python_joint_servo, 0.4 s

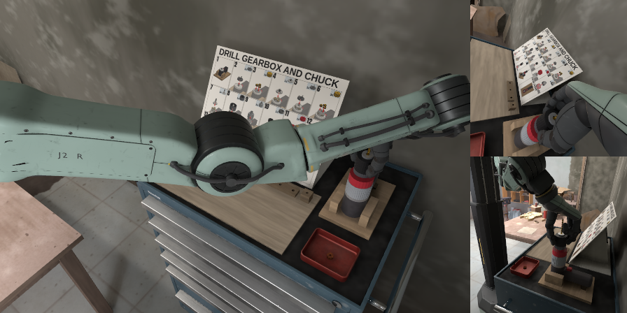R joints 37 62 39 37 -99 -83, 712 -327 181, 0 0 -100, 61 79 0, 33, tips 20 30 148, 31 83 150, 8 82 149, -13 49 75. Torso joints 780. Base. Camera 130 -502 711, 53 52 -67, 67 -74 -5
arm.servo_j([0.650, 1.091, 0.678, 0.653, -1.725, -1.447])
arm.gripper.move(0.033)
arm.move_thumb(0.020, 0.030, 0.148)
arm.move_index(0.031, 0.083, 0.150)
arm.move_middle(0.008, 0.082, 0.149)
arm.move_ring(-0.013, 0.049, 0.075)
torso.move(0.780)
base.move(0.000, 0.000, 0.000)

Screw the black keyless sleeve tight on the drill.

arm.servo_j([0.646, 0.910, 1.055, 0.593, -1.671, -1.035])
arm.gripper.move(0.019)
arm.move_thumb(0.022, 0.051, 0.142)
arm.move_index(0.029, 0.070, 0.147)
arm.move_middle(0.008, 0.072, 0.147)
arm.move_ring(-0.013, 0.050, 0.070)
